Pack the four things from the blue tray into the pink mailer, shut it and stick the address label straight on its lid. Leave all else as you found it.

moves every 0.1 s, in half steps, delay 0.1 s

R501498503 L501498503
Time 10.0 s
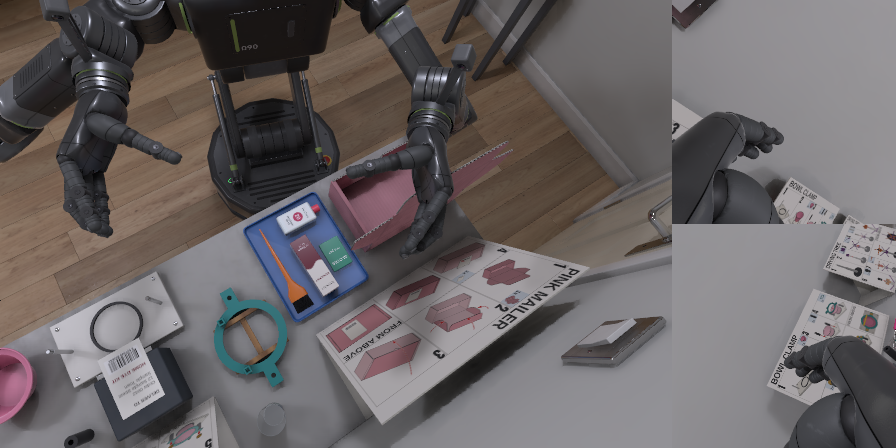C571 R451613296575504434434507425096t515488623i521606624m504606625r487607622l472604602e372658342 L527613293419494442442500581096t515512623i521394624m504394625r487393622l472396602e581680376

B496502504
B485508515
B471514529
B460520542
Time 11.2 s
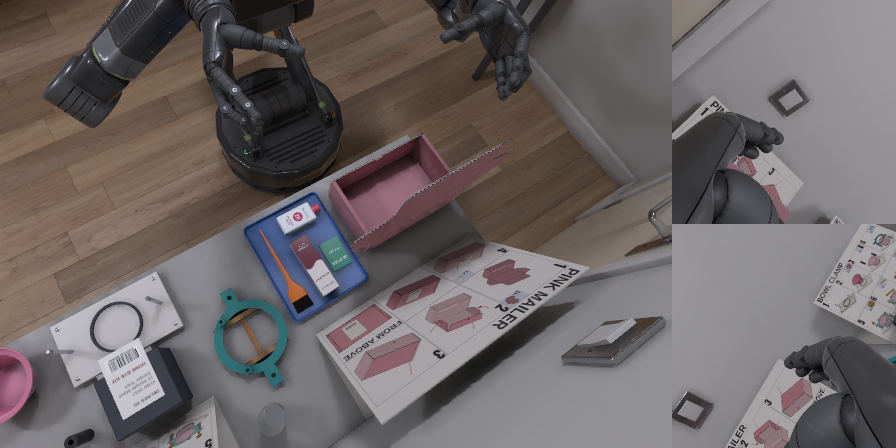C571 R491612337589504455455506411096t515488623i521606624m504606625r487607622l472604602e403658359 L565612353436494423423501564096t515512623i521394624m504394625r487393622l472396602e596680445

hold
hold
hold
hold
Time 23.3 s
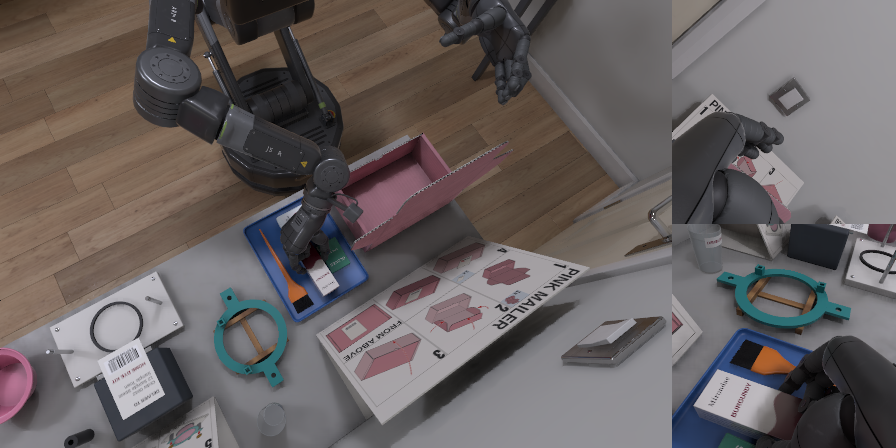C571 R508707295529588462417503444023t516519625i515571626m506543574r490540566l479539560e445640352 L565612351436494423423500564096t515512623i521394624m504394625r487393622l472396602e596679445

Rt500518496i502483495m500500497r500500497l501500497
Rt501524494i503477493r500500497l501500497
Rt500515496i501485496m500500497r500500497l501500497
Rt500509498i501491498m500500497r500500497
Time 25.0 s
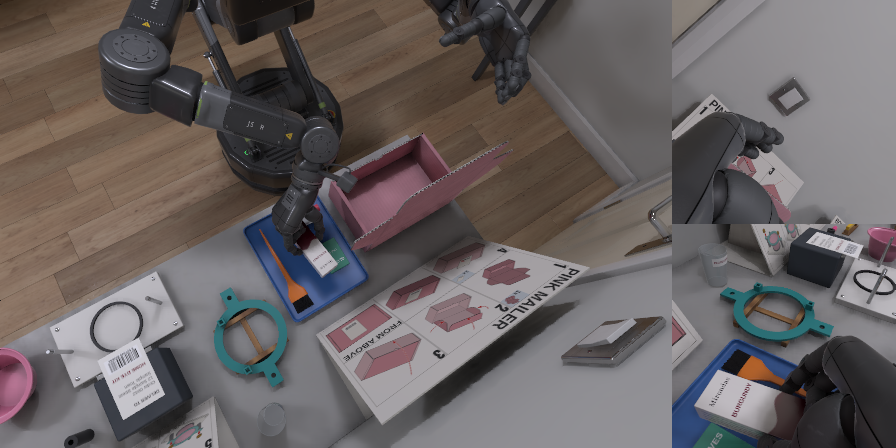C571 R505693304533588465424503435022t516520624i515570625m506545563r490542556l478541551e434631354 L565612351436495423423500564096t515512623i521394624m504394625r487393622l472396602e596680445

R534444547500460500500t501513498i502487497
R543464541500460500500t501509498i501491498r500501500
R549480535500460500500
R552488533500458500500e504498500
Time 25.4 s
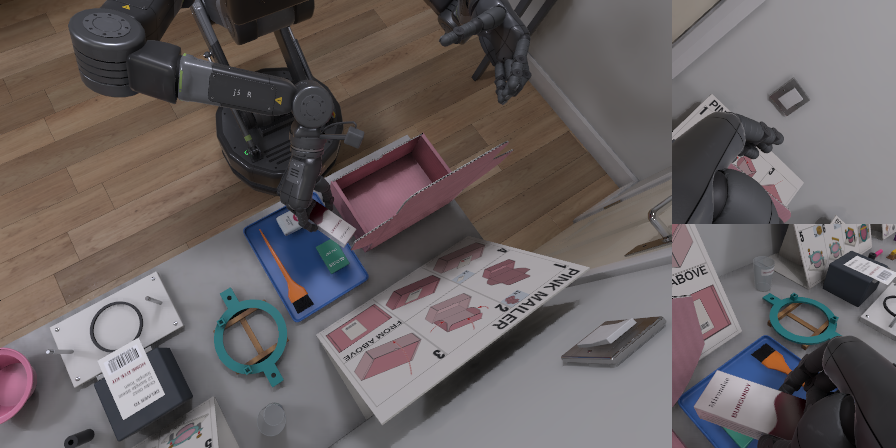C571 R512682314541588475445502417022t516520624i516570625m506545563r490543556l478542551e429625356 L565612351436494423423500564096t515512623i521394624m504394625r487393622l472396602e596680445

R554494534501458498500e507500500
R556494535501458498500t501511499i501490498e510500499
R557494534500458500500t501510499i501491498e513502499
R557492534500458500500
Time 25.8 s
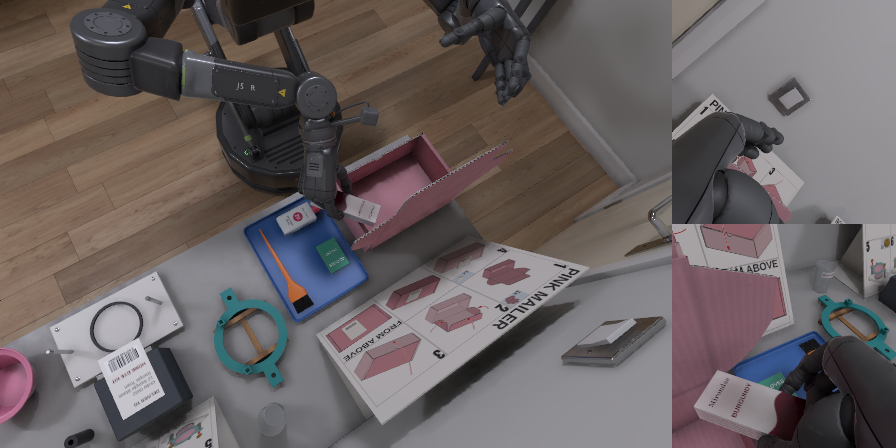C571 R523681321546588489471503404022t516520624i515570625m506545563r490543556l478542550e430625356 L565613351436495423423500564096t515512623i521394624m504394625r487393622l472396602e596680445

R555496533500458500500
R556494531499460497500t500511498i501490498
R557496529499460497500t500513497i501488497
R558500527501460498500t501516497i502485497e528510497
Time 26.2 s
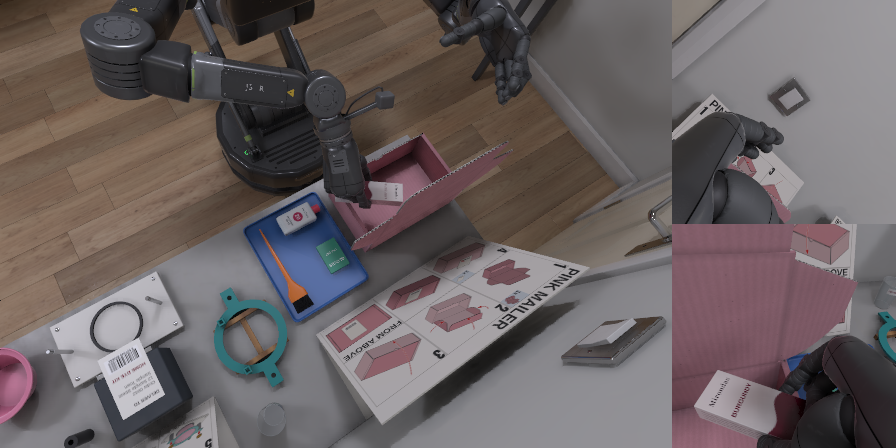C571 R536680327548588503501503400022t516520624i515570625m506545563r490543556l478542550e434626355 L565612351436494423423500564096t515512623i521394624m504394625r487393622l472396602e596680445

R562500525500458500500t501513497i501488497e536506499
R562502522500460500500t501515497i502485496
R562502522501460498500t501517496i502483495
R557502522501462498500t502520496i503481495
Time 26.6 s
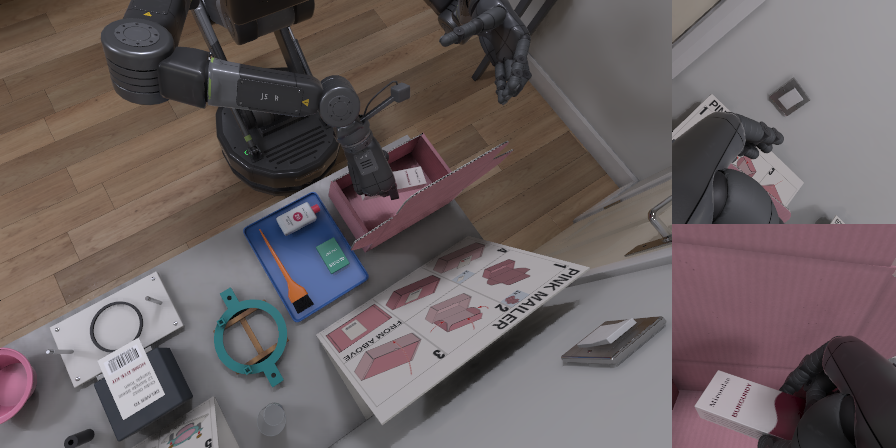C571 R548680333545588517529503404022t515521624i515570625m506545563r490543556l478542550e440628355 L565612351436494423423500564096t515512623i521394624m504394625r487393622l472396602e596679445

R549498519498466499500t502522495i503479494
R535498515498476499500t502519496i503482495
R521498508499486497500t501516496i502484496
R507498504t501509498i501491498
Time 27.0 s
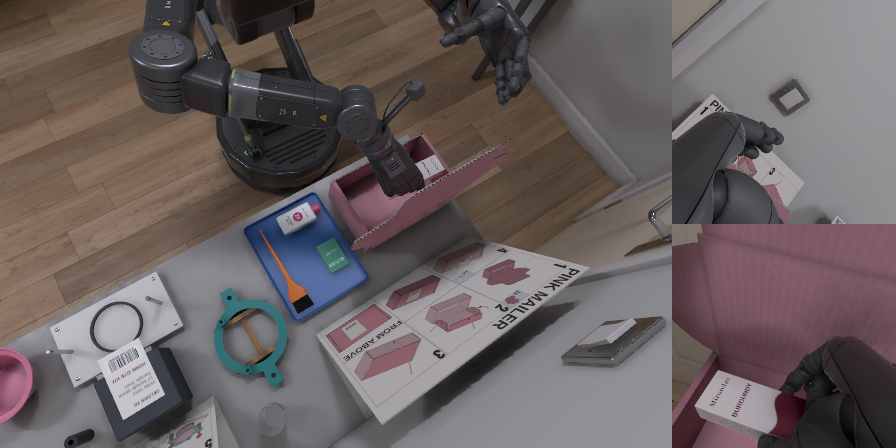C571 R559681337540588527551503414021t516521624i515570625m506545563r490543556l478542550e448632354 L565613351436494423423500564096t515512623i521394624m504394625r487393622l472396602e596679445

hold
hold
hold
hold
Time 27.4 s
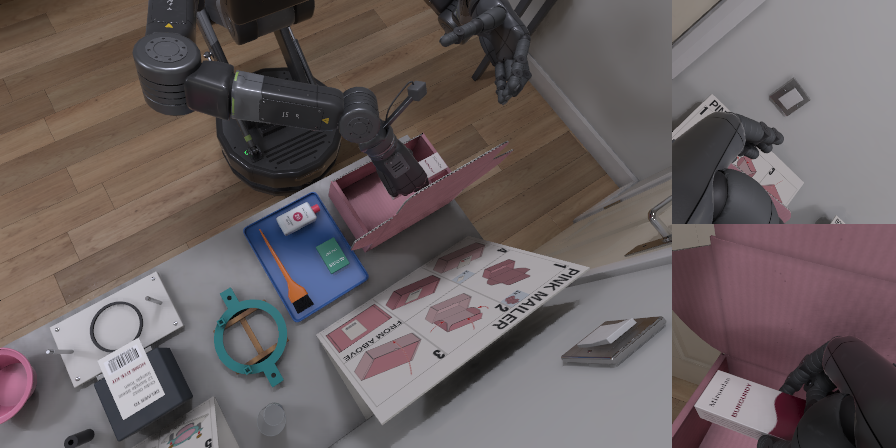C571 R560681337540587528553503415022t516520624i515570625m506545563r490543556l478542550e448633354 L565612351436494423423500564096t515512623i521394624m504394625r487393622l472396602e596679445

hold
R497498501
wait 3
R499516502
R499538502e507514497
R500564504e509522496
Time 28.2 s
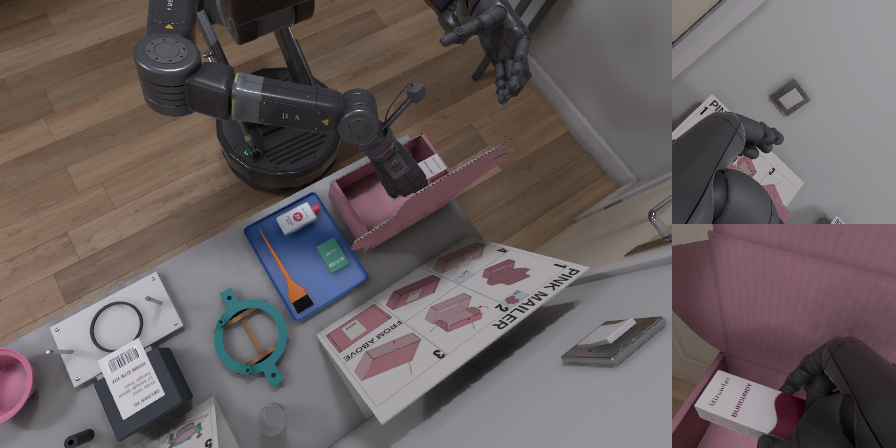C571 R560683337540587528553503415022t516520624i515570625m506545563r490543556l478542550e448634354 L565612351436494423423500564096t515512623i521394624m504394625r487393622l472396602e596679445

R501576503
R501578503
R499570502500500500500
R499554502
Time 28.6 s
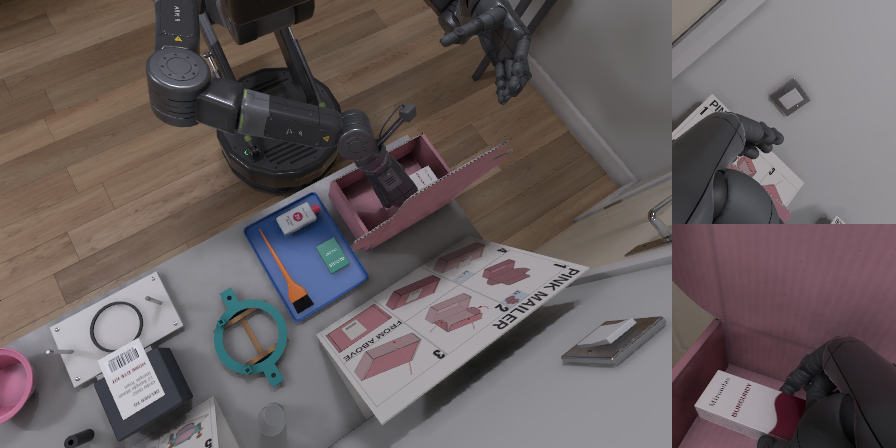C571 R560699337540587528553503415022t516520624i515570625m506545563r490543556l478542550e450640353 L565612351436494423423500564096t515512623i521394624m504394625r487393622l472396602e596680445

R497542501
R499524502
R499512502
R499502502
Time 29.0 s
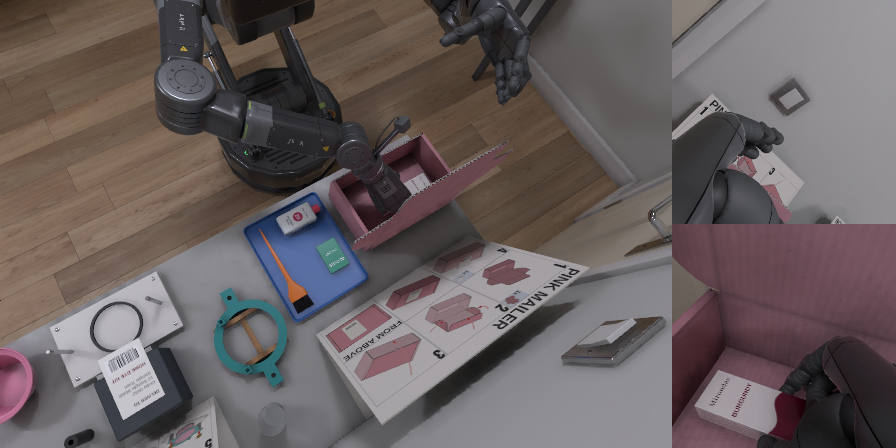C571 R560707337540587528553503415022t516520624i515570625m506545563r490543556l478542550e451645352 L565612351436494423423500564096t515512623i521394624m504394625r487393622l472396602e596680445

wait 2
Rt500507499i501493499
Rt500502500i500498500
Rt500499500i500501500
Rt500499500i500501500
Rt500498500i500502500
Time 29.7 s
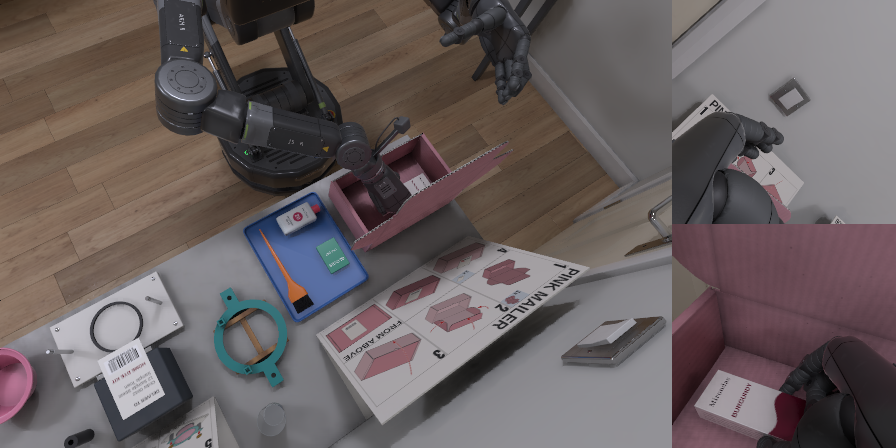C571 R560707337540587528553503415025t516519624i515572625m506545563r490543556l478542550e451646352 L565612351436494423423500564096t515512623i521394624m504394625r487393622l472396602e596680445

Rt500498500i500502500
Rt500495500i500507500m500499502r500499501l500499501
Rt500490500i500511500m500499505r500500503l500499503
Rt500492500i500510500m500500506r500499504l501498506
Rm500500506r500497505
